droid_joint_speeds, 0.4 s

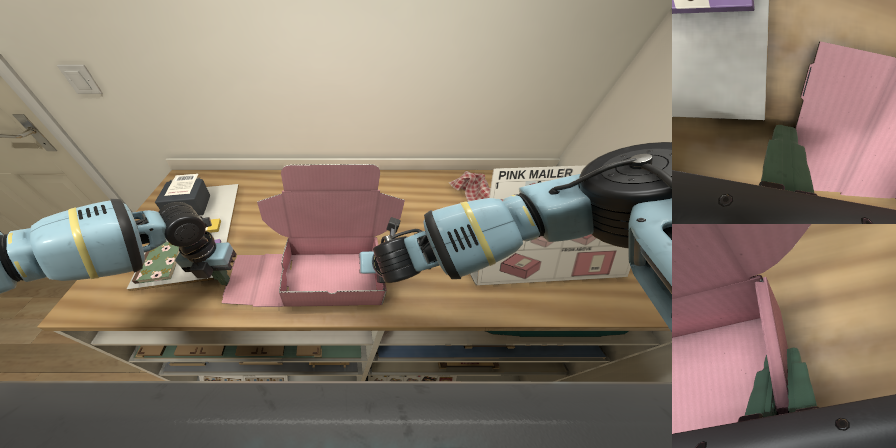R joints 105 23 -127 109 43 -60 108, 481 -109 34, 53 1 -85, 2 -100 1, 8. L joints 88 54 -100 100 82 -68 48, 443 294 20, 0 -7 -100, 1 -100 7, 0. Torso joints 503. Base. Head 0 46. Camera 112 1 569, 70 0 -72, 0 -100 0

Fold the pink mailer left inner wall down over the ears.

[0.00, 0.00, 0.00, 0.00, 0.00, 0.00, 0.00, 1.00, -0.12, 0.23, 0.29, -0.02, 0.66, 0.25, -0.55, 1.00, 0.000, 0.000, 0.000, 0.000, 0.00, 0.00]
